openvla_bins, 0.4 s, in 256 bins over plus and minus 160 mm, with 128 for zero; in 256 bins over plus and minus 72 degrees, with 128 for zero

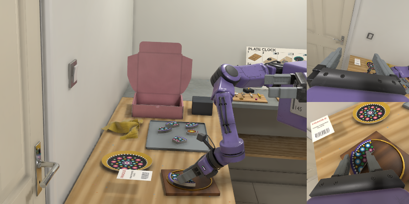R 109 261 1583, -72 50 48, 42 -24 88, 49. L 335 -47 1287, -99 0 13, 12 -38 92, 94. Camera 742, 4 -96 -28

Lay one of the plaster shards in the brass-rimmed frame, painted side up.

127 134 131 128 128 128 107 128 128 128 128 128 128 255
